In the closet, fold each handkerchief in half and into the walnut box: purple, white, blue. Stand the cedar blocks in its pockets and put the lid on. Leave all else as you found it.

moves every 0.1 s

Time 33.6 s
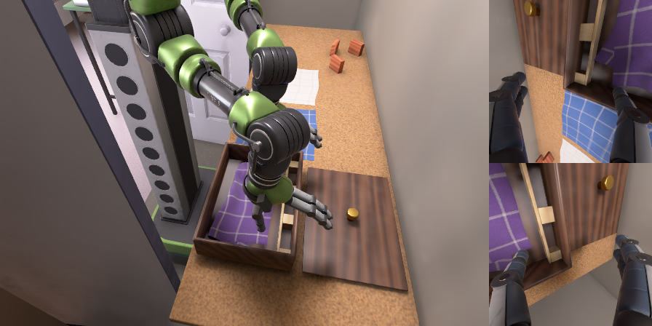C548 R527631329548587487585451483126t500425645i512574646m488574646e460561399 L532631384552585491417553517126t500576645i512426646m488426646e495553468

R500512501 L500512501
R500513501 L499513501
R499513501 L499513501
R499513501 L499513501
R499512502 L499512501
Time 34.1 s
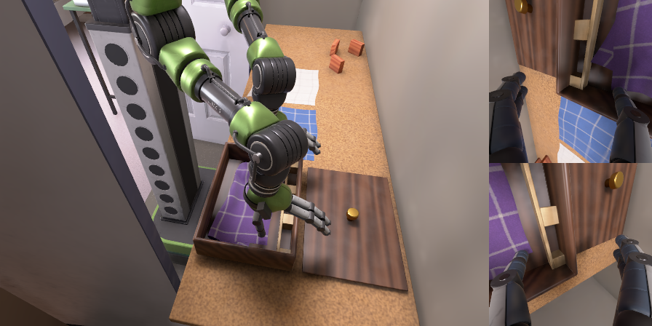C548 R527637329548587487585450483126t500425645i512574646m488574646e461561398 L532636384552585491417553517126t500576645i512426646m488426646e495552466

R499510502 L499511501
R499508501 L499509501
R500506501 L499506501
R499504501 L499504501
R500502501 L500502501
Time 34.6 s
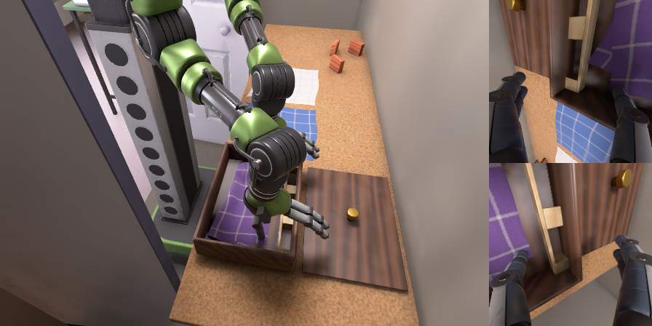C548 R527640329548587487585450483126t500425645i512574646m488574646e462561398 L532640384552585491417553517126t500576645i512426646m488426646e496551464

R499501501 L500502501
hold
L499500501
hold
hold
R500500501 L499500501
R500501501 L499501501t500499500
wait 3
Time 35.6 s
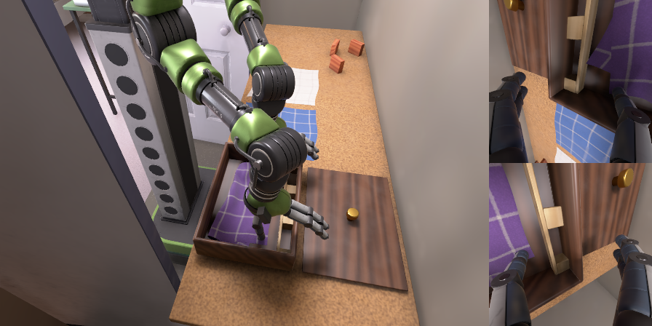C548 R527641329547587487585451483126t500425645i512574646m488574646e462561397 L532640384552585491417552517126t500574645i512426646m488426646e496551464

L500501501
L500502501t500501500
hold
hold
Rt500499500 Lt500501500
Rt500499501
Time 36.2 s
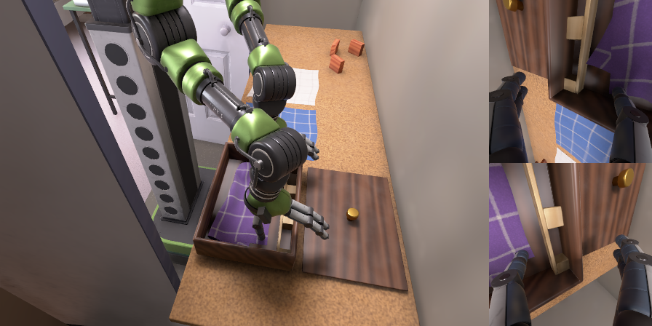C548 R527641329547587487586451483126t500425645i512574646m488574646e462561397 L532641384551586491416552517126t500574646i512426646m488426646e496551463

hold
hold
hold
R498501500t500500499 L501502500
R497501499 L503502498499500498500
R495501497 L506501496498500498500t500502499
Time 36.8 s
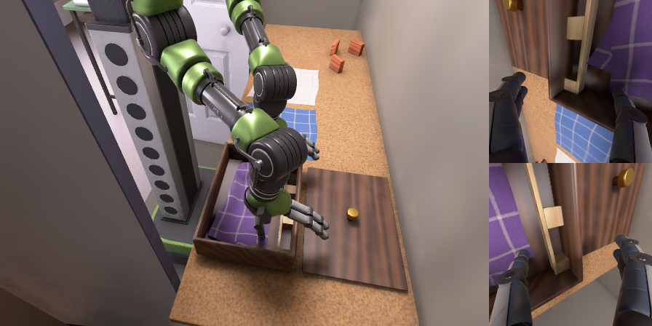C548 R527641329547587487586451483126t500426646i512574646m488574646e462561397 L532641384551586491416552518126t500575645i512426646m488426646e497550463

R494501495t500499498 L508501494t500501500
R493501494 L509501493497500498500
R493501493 L510501491497501499500t500498501
R493500494t500498499 L510502491497501499500t500497501
R493500494 L509502492497501499500t500496501
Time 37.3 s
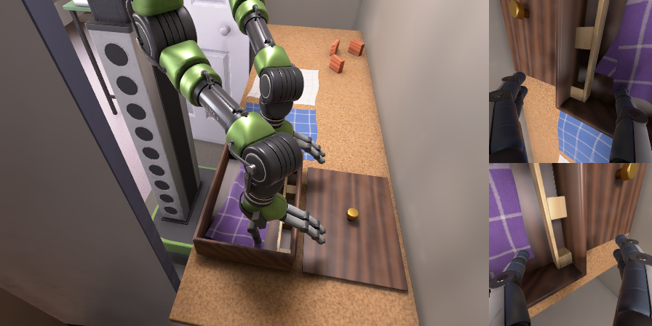C548 R525641326547587487585451483126t500426645i512574646m488574646e462561397 L536640381550586488416552517126t500578644i512426646m488426646e499548460

R494500496t500498500 L507501494t500496502
R495500497t500498500 L506501495t500495502
L504501497498500498500
hold
Rt500499500 Lt500497501
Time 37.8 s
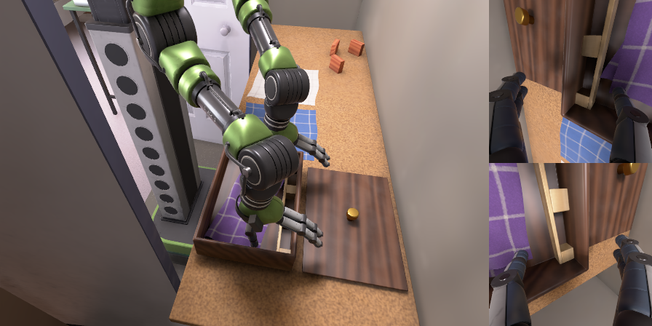C548 R523641325547587487585451483126t500424645i512574646m488574646e463561397 L538640378550585486416552517126t500575645i512426646m488426646e500547458

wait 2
Lt500498501
R498501500
R497501500 L502501500
R496501499 L503501498
R494501499 L505501496498501499500t500499501
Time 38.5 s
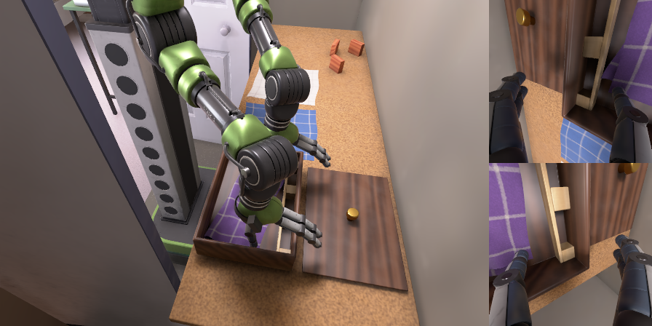C548 R523641324547587487585451483126t500425646i512574646m488574646e463561397 L538640378550585485416552517126t500574646i512426646m488426646e500547457

R492501498 L506501494
R490500498 L506501493498501499500
R490500498 L506501493498501498500
R493499499 L504499495
R495497500 L503497497498500498500
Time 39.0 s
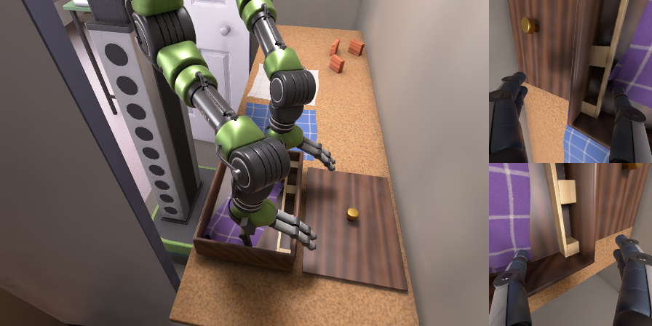C548 R520641323547587487585451483126t500425646i512574646m488574646e462561397 L540640375550585483417552518126t500575646i512426646m488426646e502544454

R497494501 L501494500
R498491501 L500491501t500499499
R499486501t500501500 L499486502t500501499
R499481502 L498481502500500500500
R496478505500500501500 L491478504501500502500
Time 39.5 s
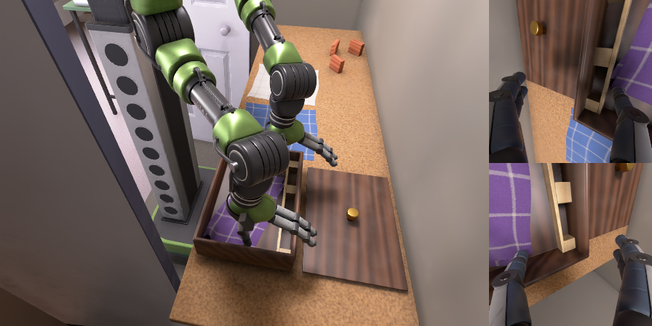C548 R519636323548587487585450483126t500425645i512574646m488574646e461561399 L541635375550585482417553517126t500575646i512426646m488426646e501547457

R491476508501500502500 L482476505502499503500
R486476513502500504500 L471476507504499505500
R483476516503499505500 L463477508505498506500
R481477519503499506500 L458477509505498507500
R481478518503499506500 L458479509505498507500
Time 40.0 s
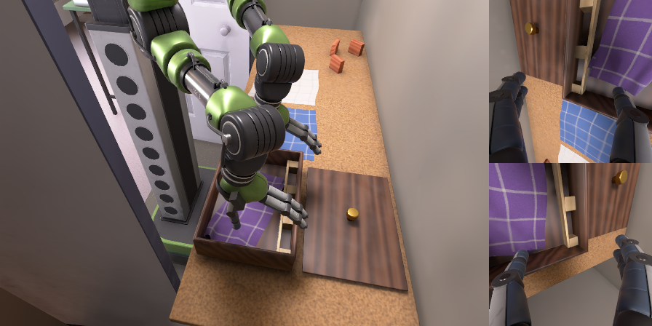C548 R513626329542590489588457482126t500425645i512574646m488574646e458561403 L527626377544589488413545518126t500575645i512426646m488426646e497550462

R484481515503499505500 L465482508505498506500
R487486512 L474487506504498505500
R492491507502499502500 L484492504
R496495504501500501500 L492496502501500502500
L496498502
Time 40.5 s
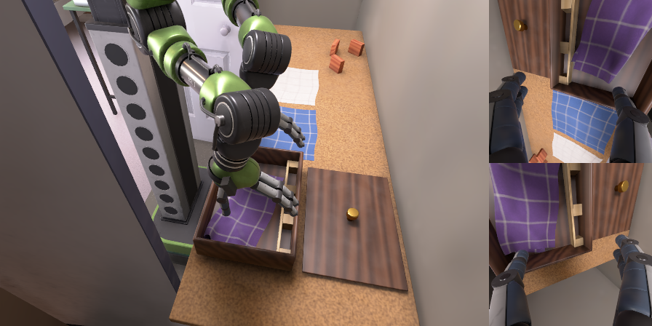C548 R509621332539592492590461482126t500425645i512574646m488574646e456561406 L518622379539592492410539518126t500575645i512426646m488426646e494551464

R499499502
hold
hold
hold
R501499509t500505500i500495500m500495500 L501499508t500496500i500505500m500505500
R504500518t500512500i500488500m500487500 L504500518t500488500i500513500m500513500
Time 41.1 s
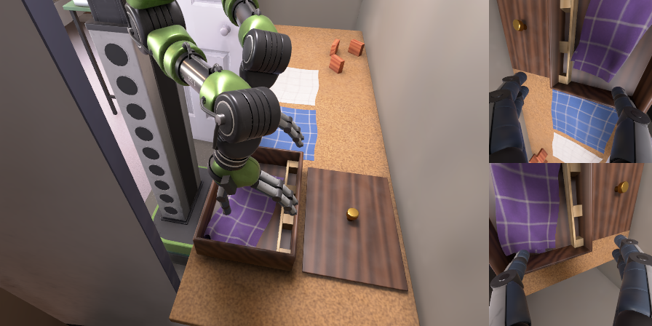C548 R509621334538592493590461481125t500428646i512570647m488570647e456560406 L518621380538592492410539519125t500572646i512430647m488430647e494551464

R508500533t500512500i500488500m500488500 L508501533t500488500i500512500m500512500
R511500546t500511500i500489500m500488500 L512501547t500489500i500512500m500512500
R513501558t500511500i500489500m500488500 L515501558t500489500i500512500m500512500
R514501564500501500500t500511500i500489500m500488500 L516502564500501500500t500489500i500512500m500512500
R515502566t500511500i500489500m500488500 L517502566t500489500i500512500m500512500
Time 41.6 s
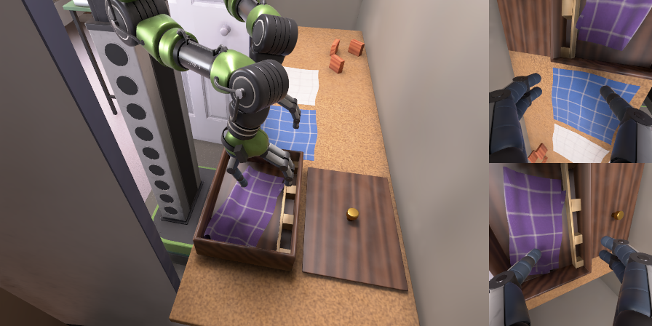C548 R514622354538592491590461481086t500447646i512552647m488550647e446558412 L524622401538592492410539519086t500553646i512450647m488450647e492558482

R515502566t500511500i500489500m500488500 L517503567t500489500i500512500m500512500
R516502566501500500500t500511500i500489500m500488500 L517502566501500500500t500489500i500512500m500512500
R516502567501500500500t500511500i500488500m500488500 L517503566t500489500i500512500m500512500
R516502567t500512500i500488500m500488500 L517502566501500500500t500489500i500512500m500512500
R516502567501501500500t500512500i500488500m500489500 L517502567501501500500t500488500i500511500m500512500
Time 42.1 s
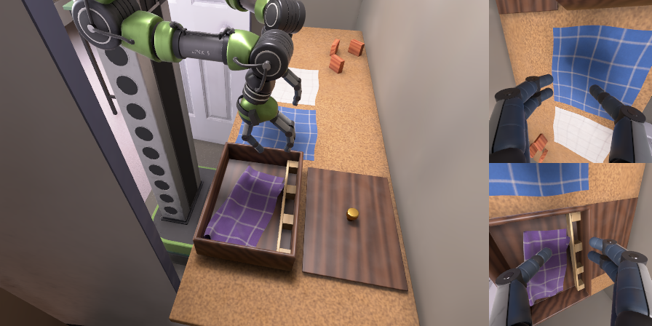C548 R521623382537592491590462481052t500465646i512534647m488532647e433556405 L531623429537592492410538520052t500536646i512468647m488468647e485561503

R516502568t500507500i500494500m500495500 L518502567t500489500i500505500m500505500
R517502568t500506500i500495500m500495500 L518503567t500494500i500505500m500505500
R517502568t500503499i500498499m500498499 L517503566t500497499i500502500
R517503567t500508498i500494499m500494499 L517502566501500500500t500494498i500507499m500507499
R517502567502500500500t500503500i500498500m500499500 L517502566t500499500i500501500m500501500
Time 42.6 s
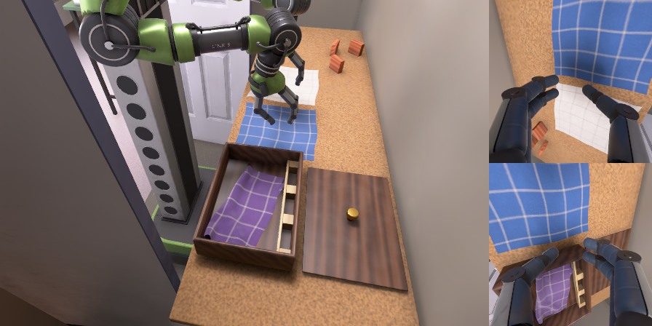C548 R528624410537592490590462480034t500475645i512527646m488525646e438558392 L539624457536593491410537521033t500526645i512475646m488476646e473560516

R517502567t500506498i500495499m500496499 L517502567m500499500
R517502568t500498501i500500501m500501501 L517503567
R517502568501501501500t500497501 L518503567501501499500
R517502568i500501500 L518503566
R517502567m500501500 L518502566501501500500
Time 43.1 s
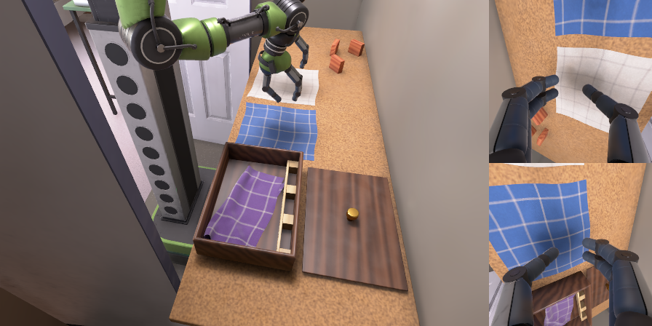C548 R535625438536593490590463479035t500473646i512526647m488526647e456561393 L546625485536593490410537522036t500527646i512474647m488474646e461558514

R517502567 L517503566
R515503567 L515504566
R509506565501501499500 L509507565501500499500
R500509563 L502510563
R489515557 L492515558502500498500
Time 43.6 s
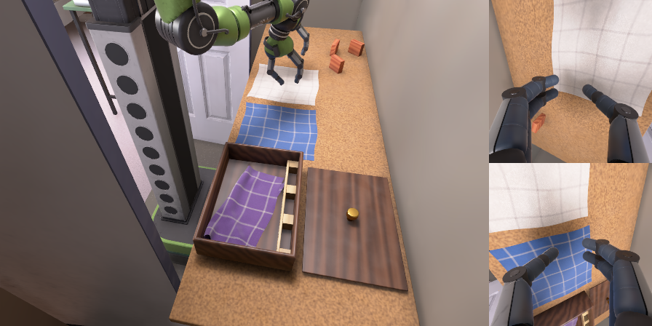C548 R539628466537593490590462477036t500473646i512526646m488526647e472560406 L550628512536593490410538522036t500527646i512474647m488474646e461558502

R482519550 L485519551
R481522538 L483522539502500500500
R485521526502499502500 L486522527502500502500
R491517514502500503500 L492518514502500503500
R496512506502500503500 L497513506
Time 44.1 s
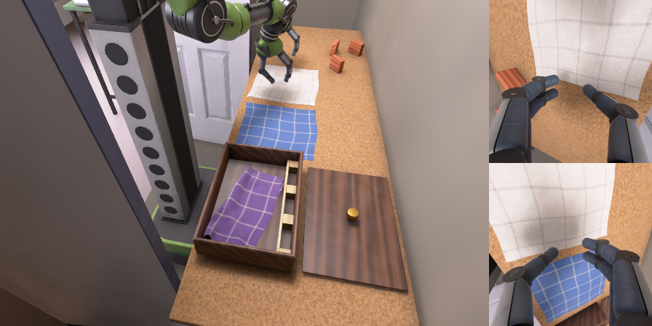C548 R533637479535593491590464477036t500473646i512526646m488526647e477558415 L545637525535593491410536523036t500527646i512474647m488474646e462558497

R499507502501500502500 L500507501501500502500
hold
R499501499 L499501499
hold
hold
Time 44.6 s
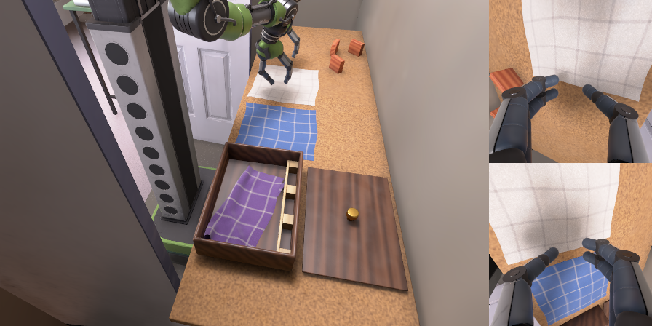C548 R533638480534594491591465477036t500473646i512526646m488526647e478558415 L545638526533594491409534523036t500527646i512474647m488474646e464559497

hold
hold
R499500499
R499500498 L499500498
hold
R499500498
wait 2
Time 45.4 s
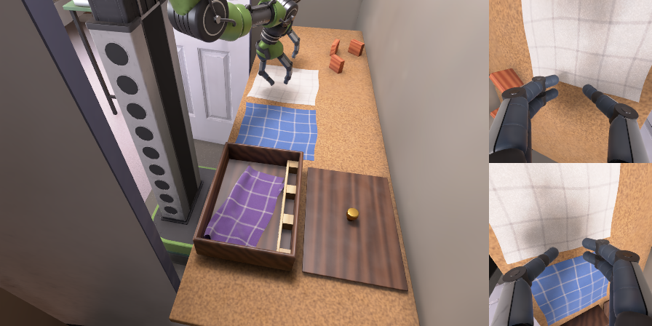C548 R533638479534594491591465477036t500473646i512526646m488526647e477558415 L545638525533594491409534523036t500527646i512474647m488474646e464558497

hold
R499503500 L498503499
R499508500 L497507498500499500500
R499515501501499500500 L496514497
R499520502 L496519496
R499522502 L496522497500499500500
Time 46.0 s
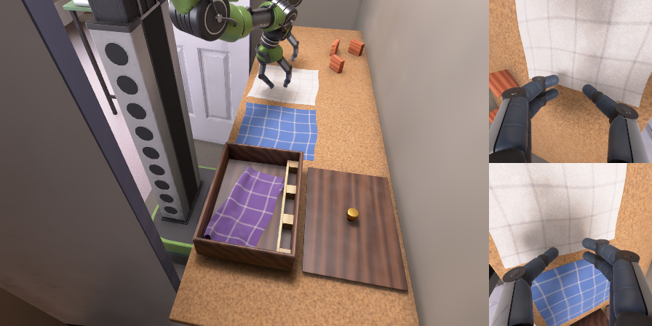C548 R533643480534594492591465477036t500473646i512526646m488526647e478558416 L544642525533594492409534522036t500527646i512474647m488474646e464559497

R500521502500499500500 L497522497
R500517501 L498517498
R500512499 L500512499
R502506498501500501500 L503507500501500501500
R505503496501500502500 L506504500501500502500
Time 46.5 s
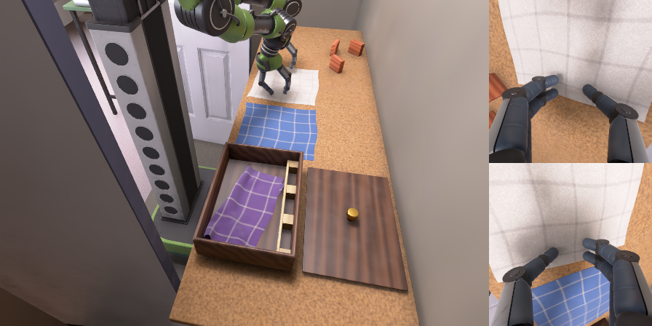C548 R533649480533594492591466478035t500473646i512526646m488526647e481557419 L544649524533594492408534522036t500527646i512474647m488474646e466559498

R509502494501500504500 L510502499501500503500
R512503492501500506500 L514502499501500505500
R513504492502500509500 L515503499502500509500t500499500
R512505493503500513500 L514505499503500513500
R510506494503500517500 L512506499505500517500
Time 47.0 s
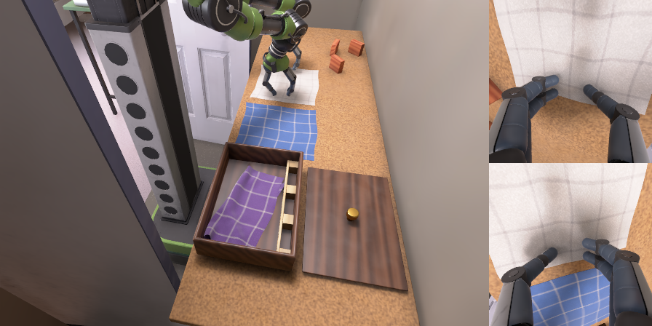C548 R537650479523597495594476477037t500471646i512526646m488526647e487555421 L547650524523597494405523522037t500529646i512474647m488474646e474561502

R509507495504500519500t500502500 L511506499505501518500t500498500
R507507495503500517500 L510505499505501516500t500497500
R505505496503500513500t500504500 L508504500503500513500t500496500
R503504496501500508500t500503499m500499499 L505503500502500507500
Rt500506498i500497499m500496499 Lt500495499
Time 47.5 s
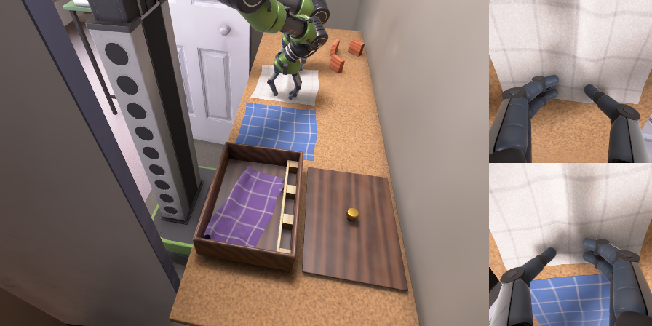C548 R539651478500600500597500476039t500469646i512526646m488526646e501547428 L550652524500600500403500523039t500530646i512474647m488474646e489561506

Rt500510498i500494499m500494499 Lt500494499
Rt500512497i500493499m500492499
Rt500508498i500494499
Rt500503500i500497500 L499501500500500500500i500498501m500498501
Rt500499501m500497500
